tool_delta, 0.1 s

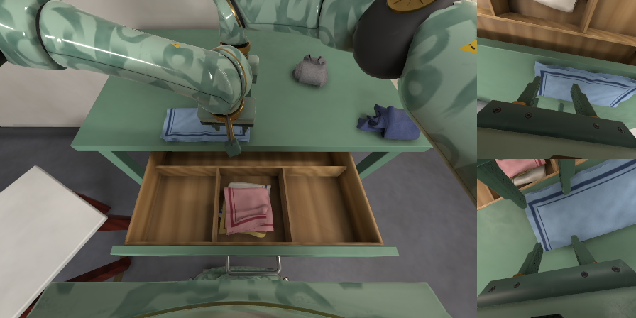R -10 367 394, -1 98 -18, -99 1 12, 56. L -19 362 304, 4 93 37, -100 1 7, 59. Base. Head 0 60. Camera 1186, 0 87 50, 100 0 0

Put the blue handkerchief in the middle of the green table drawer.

R498500504501500496500 L501495505499499496500
